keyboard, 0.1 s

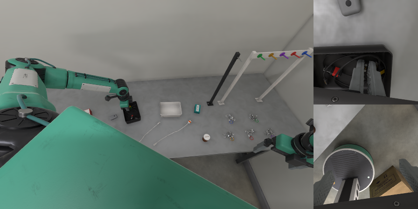R 433 531 129, 0 100 1, 87 1 -49, 110. L -194 767 501, 1 100 0, -9 0 100, 7. Head 29 55. Camera 799, 0 82 57, 100 0 0

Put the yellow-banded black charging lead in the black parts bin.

L> d2 s4 e3 x7
